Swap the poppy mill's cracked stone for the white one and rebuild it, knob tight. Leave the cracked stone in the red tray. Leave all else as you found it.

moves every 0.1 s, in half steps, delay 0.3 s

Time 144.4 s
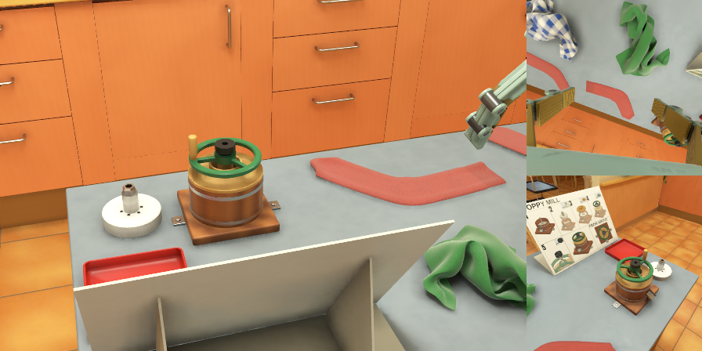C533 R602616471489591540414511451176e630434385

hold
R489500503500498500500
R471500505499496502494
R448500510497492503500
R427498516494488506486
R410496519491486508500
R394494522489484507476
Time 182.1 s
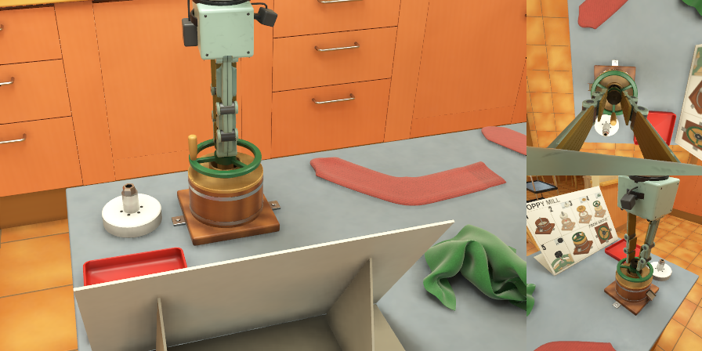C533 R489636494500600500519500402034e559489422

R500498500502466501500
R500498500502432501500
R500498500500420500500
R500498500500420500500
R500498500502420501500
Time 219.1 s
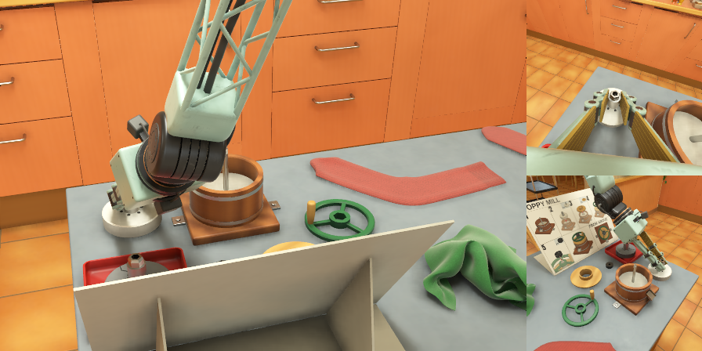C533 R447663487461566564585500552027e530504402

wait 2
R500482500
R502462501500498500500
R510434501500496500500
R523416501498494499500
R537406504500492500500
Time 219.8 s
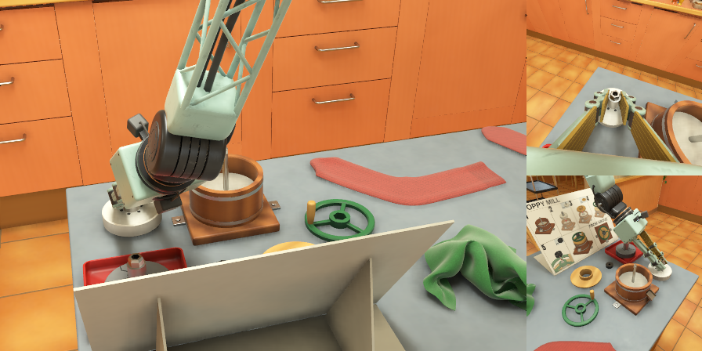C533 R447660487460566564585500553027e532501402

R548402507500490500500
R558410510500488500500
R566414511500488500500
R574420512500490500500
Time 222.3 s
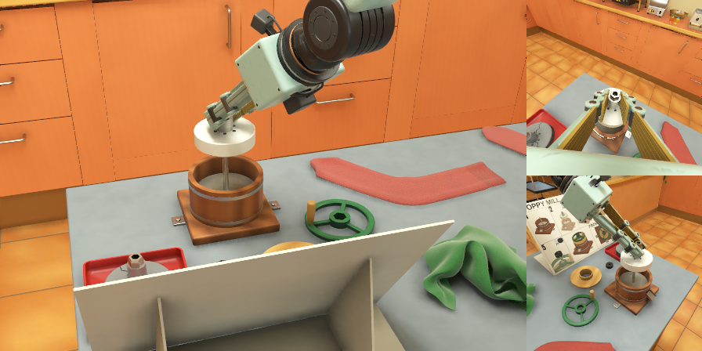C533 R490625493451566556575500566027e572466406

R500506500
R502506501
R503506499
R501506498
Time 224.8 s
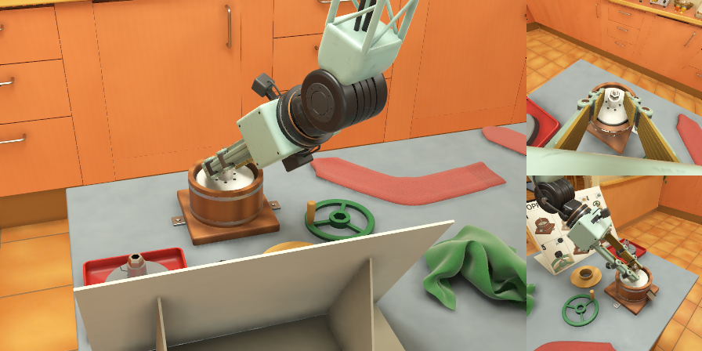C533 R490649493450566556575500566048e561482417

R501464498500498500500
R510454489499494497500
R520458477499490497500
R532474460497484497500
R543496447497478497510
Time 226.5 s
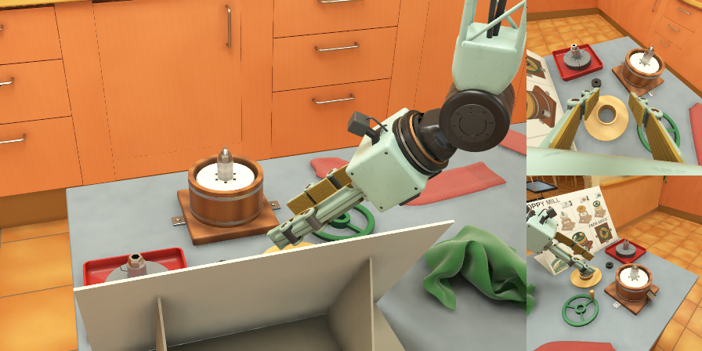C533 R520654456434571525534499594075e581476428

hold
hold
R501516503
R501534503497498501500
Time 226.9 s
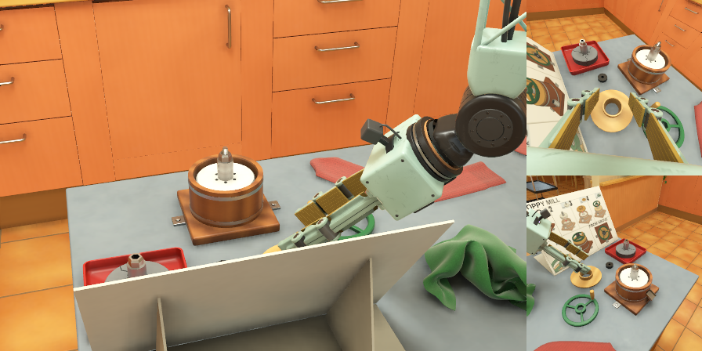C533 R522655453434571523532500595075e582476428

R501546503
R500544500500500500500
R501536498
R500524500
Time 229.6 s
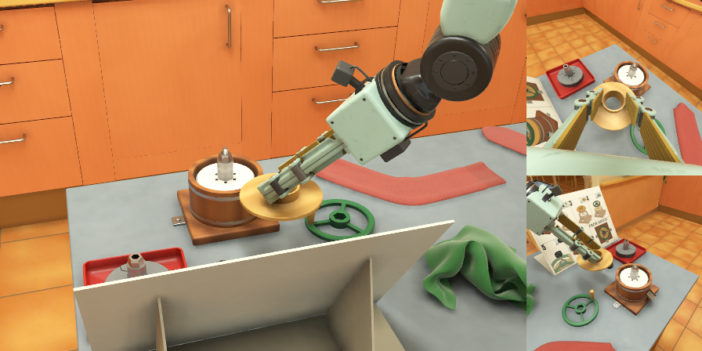C533 R511634467441573534552502586057e585460409

R444472568504522501500
R448484563506518502500
R455496555505514504500
R463504543503510503500
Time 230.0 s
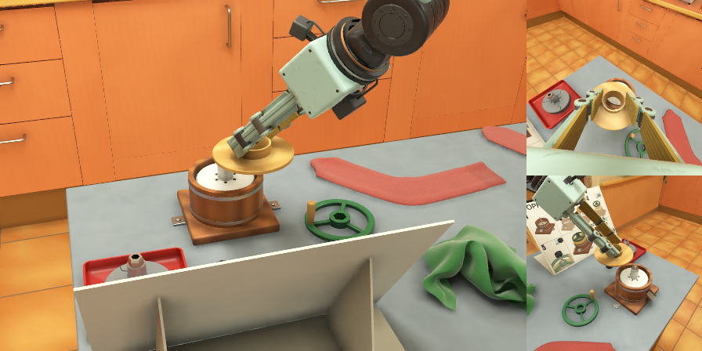C533 R500625481448574543565502576057e581459404

R472510533503506503500
R482510524504504501500
R489508513
hold
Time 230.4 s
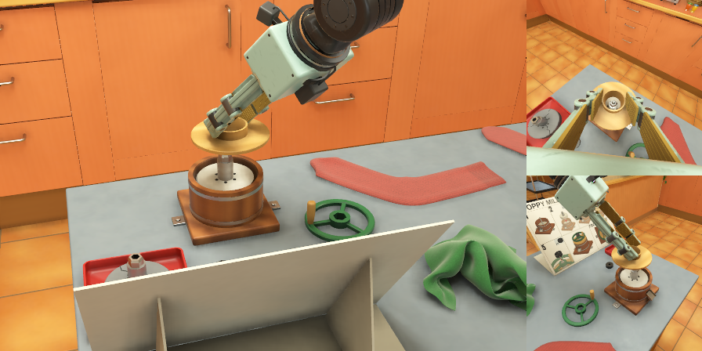C533 R491625491450573548571502571057e576463406

hold
hold
R503516499
R503536499
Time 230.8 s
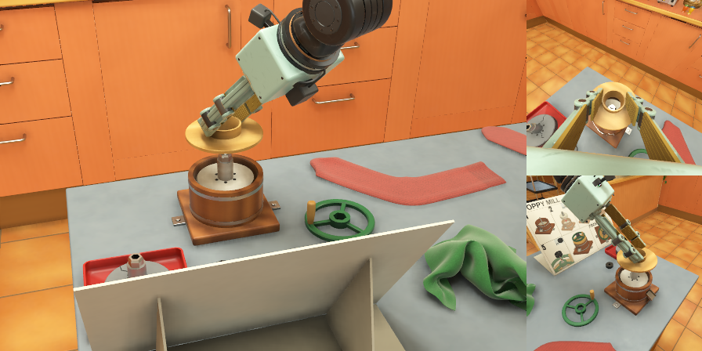C533 R490626493451572549571501570057e574465407

R500554500
R500560500
R500558500
R501552498
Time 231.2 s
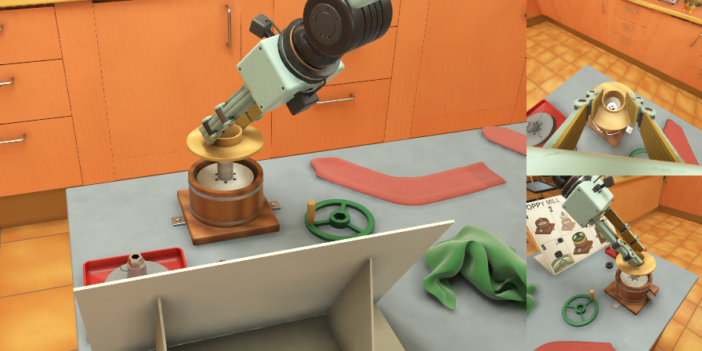C533 R490633493451572549571501570057e571469410

R501538498
R501524498500502500500
R500510500
R500504500500500500500
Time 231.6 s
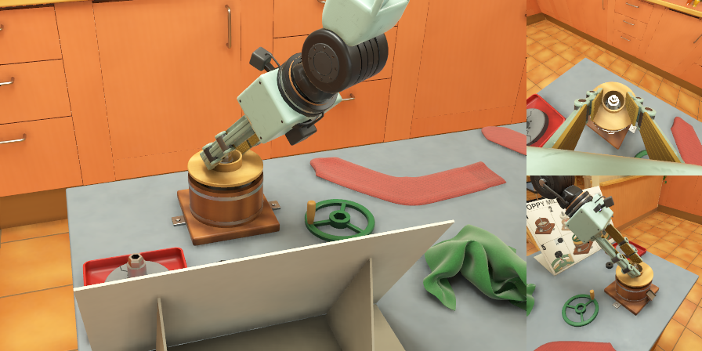C533 R490644493451571549571501570057e566476415

hold
hold
R500500500500500500500
hold
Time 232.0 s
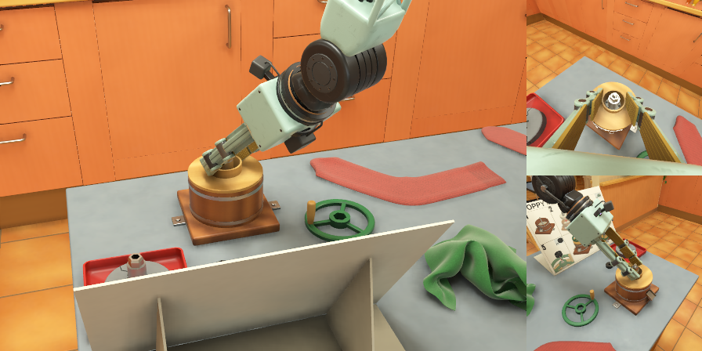C533 R490645493451571550572501570057e566477416

hold
hold
R500500500500500500519
R500500500
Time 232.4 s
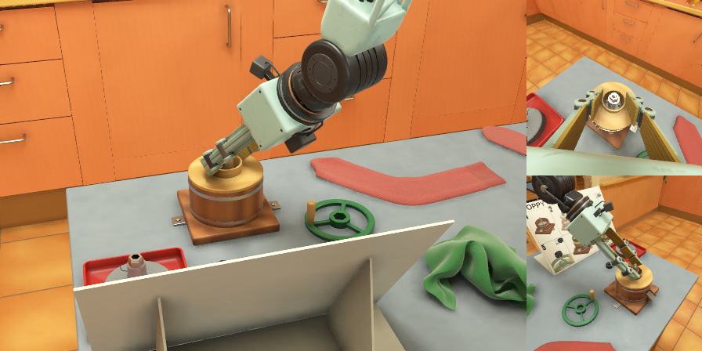C533 R490645493451571550572501570057e566477416

hold
hold
hold
hold
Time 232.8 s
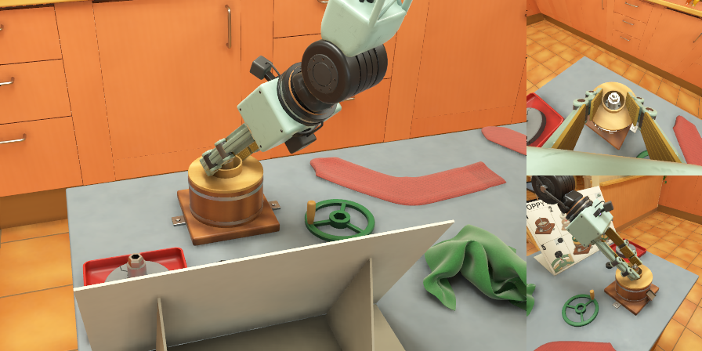C533 R490645493451571550572501570073e565477416

hold
R500486500
R503470499498500499500
R518462497498502499500
R537462497500504500506
R561478495500508500500
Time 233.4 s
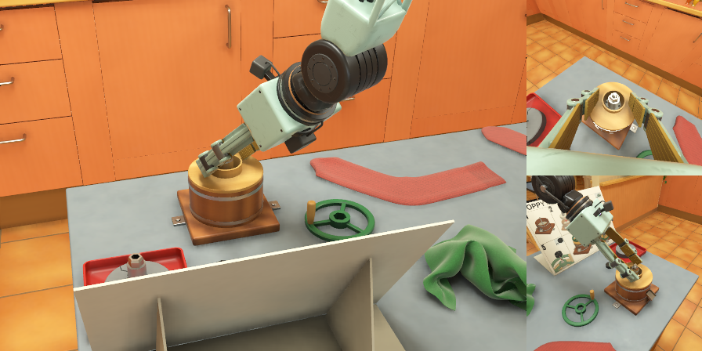C533 R490643493451571550572501570076e567475414

R582496495500512500527
R592516494500514500500
R595526493500514500539
R588532493501514498500
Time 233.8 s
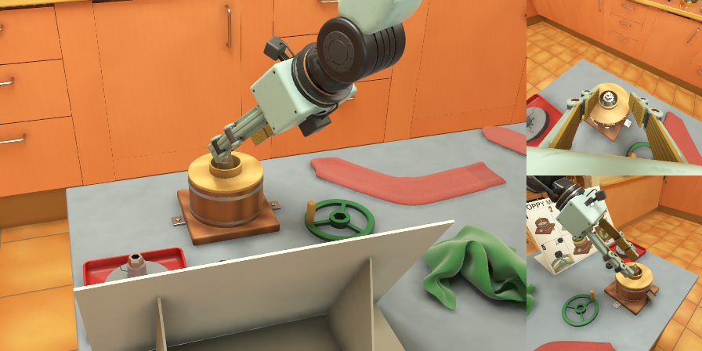C533 R500637491453571552575501567081e574469412

R584536494501514498527
R578540494501512498500
R577544496501514498509
R569544495501512498500
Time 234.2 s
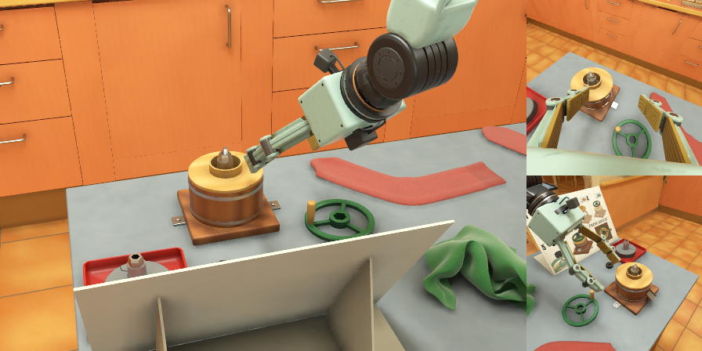C533 R519642490457571556581502559130e578470417

R556538495501510498500
R543530497501508498500
R528524497501506498500
R516514497
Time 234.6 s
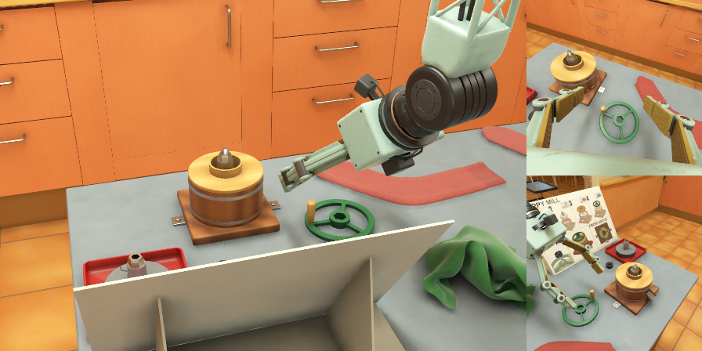C533 R535651488462571560585502553144e578475424

R506506500
hold
hold
R500514500501502498500
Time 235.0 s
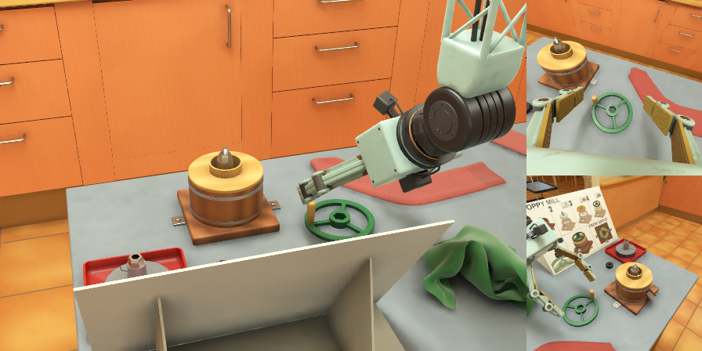C533 R540655488464570561587501550144e578478427

R500530500
R497546501
R500550500
R498548499
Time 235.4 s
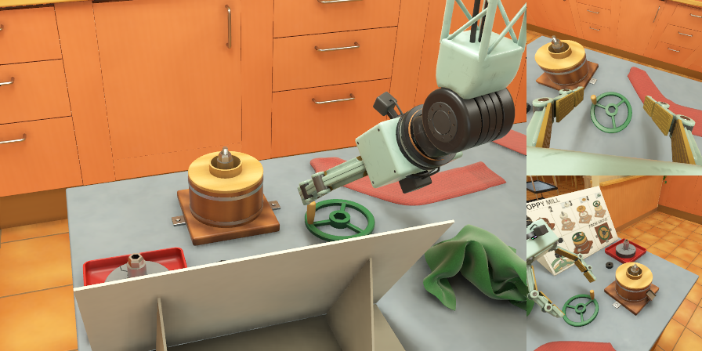C533 R540657488465571561587500549144e576481428

R500542500
R500530500
R500520500
R500508500
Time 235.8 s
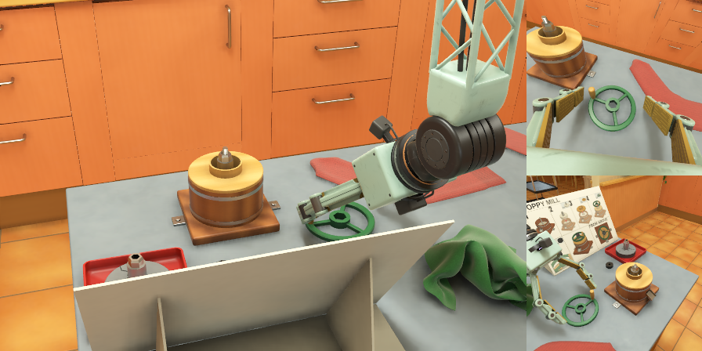C533 R540667488465571562587500549144e571490434

hold
hold
R500500500499500497468
hold
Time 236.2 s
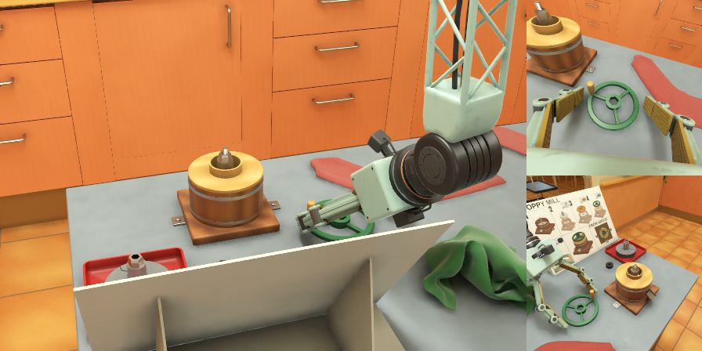C533 R540671488465571562587500549144e570493436

R500500500500500500500
R500500500
hold
hold
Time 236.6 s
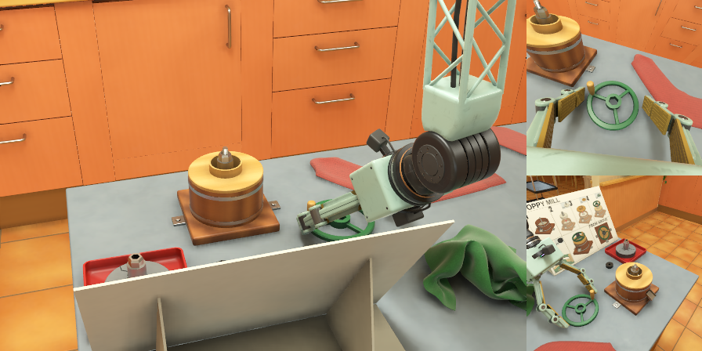C533 R540671488466571561587500549127e570493436

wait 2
R498484499
R494466500
R485448501500496500500
R472434503500494500500
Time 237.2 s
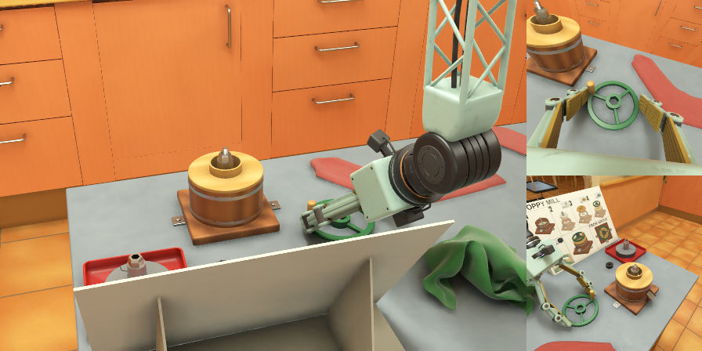C533 R540671488466571561587500549123e570492435

R456424505500492500500
R446418505498490499500
R441418508498488499500
R437420507499486502500
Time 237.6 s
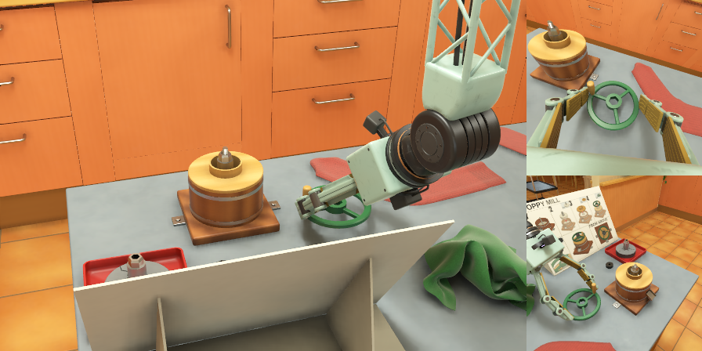C533 R536659489464571560586499552123e574480426

R430424507501486503500
R428430508501486503500
R422434508501486503500
R419442509501486503500
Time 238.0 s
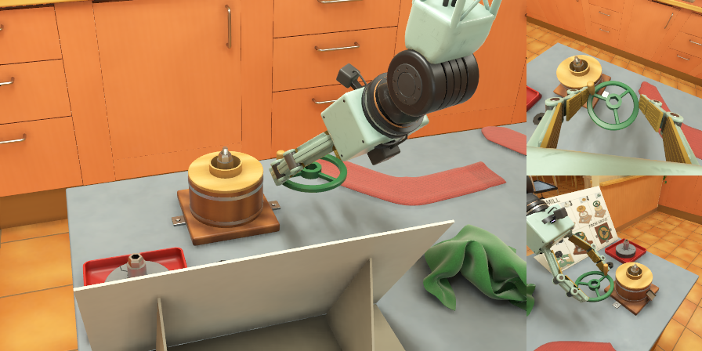C533 R522642490460572556581499559123e579467414

R417460511501486503500
R421478510501488503500
R432498507501490503500
R446512504501492503500
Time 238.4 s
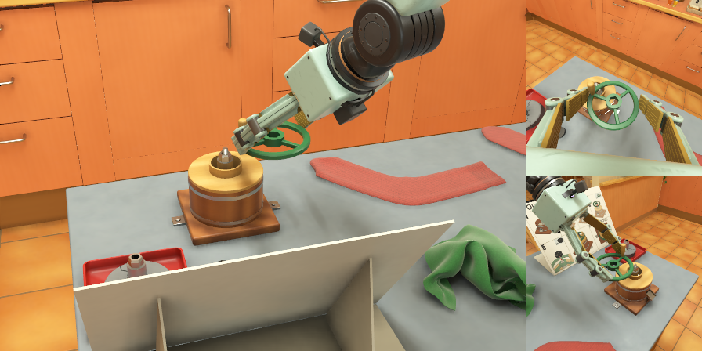C533 R505629492455572552575499566123e579463408

R463518505503494505500
R476520503
R489514501501498503500
hold
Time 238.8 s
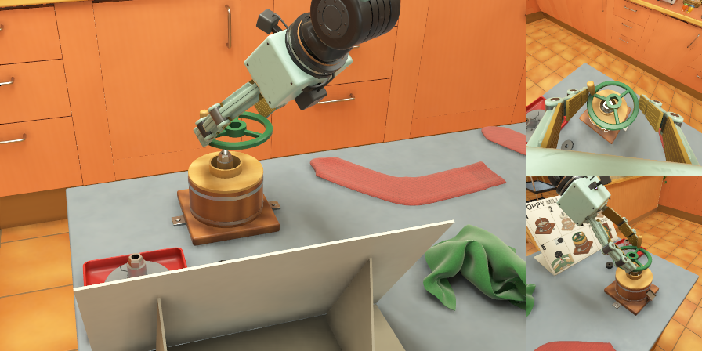C533 R491629493451572549570499571123e573467409

R501498498
hold
R500500500
R500504500
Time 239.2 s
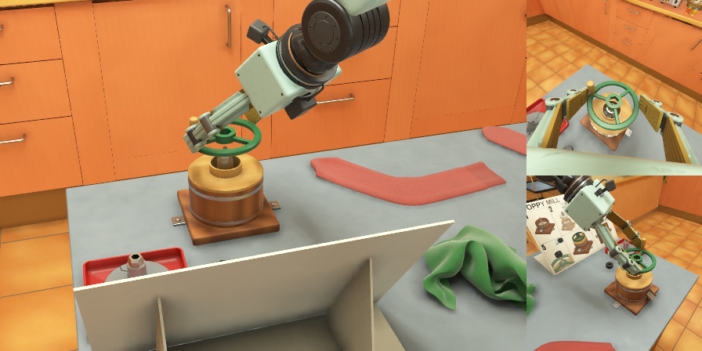C533 R489632494450571549569499572123e572469410

R501508498499498502500
R501510498
R503508499
R500510500
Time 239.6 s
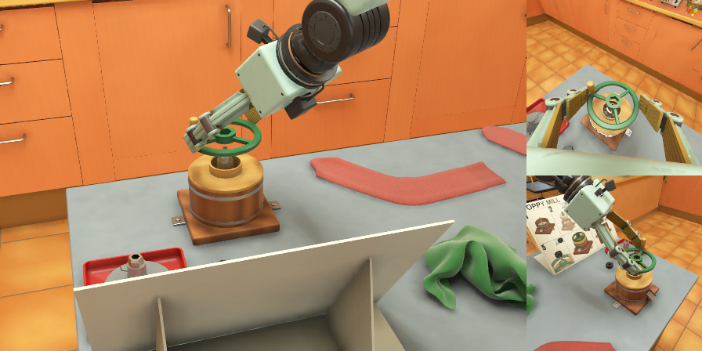C533 R489632494450571549569499572123e571469411

R500510500
R500510500
R500508500
R500508500
